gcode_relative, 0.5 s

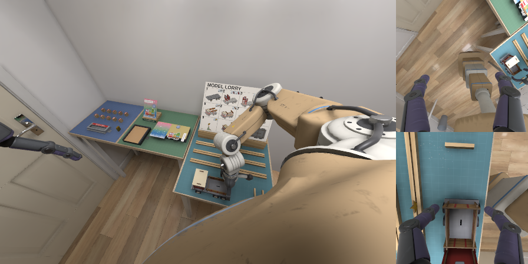R 177 -305 920, -10 -9 -99, -65 76 -1, 89, tips 0 -53 146, 0 53 147. L 376 161 1306, 0 0 -100, 0 -100 0, 126, tips 0 75 146, 0 -74 147. Base. Head -36 48. Camera 79 -47 1569, 54 -39 -75, -59 -81 0

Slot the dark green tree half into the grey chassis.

T1 G91 G1 X0.5 Y0.1 Z4.6 A0.0 B0.0 C0.0 S90.5
